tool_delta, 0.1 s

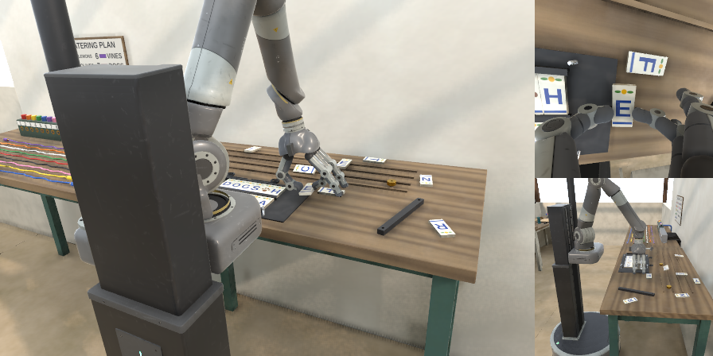R 87 480 1068, 18 98 -8, 90 -20 -39, 27, tips 0 -27 158, 30 95 176, 0 23 160, -30 95 176. Base. Camera 1382, -2 38 92, 100 6 0

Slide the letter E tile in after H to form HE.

R505487517499499508485t500504499i500500500m500494498r500501500 B500500500
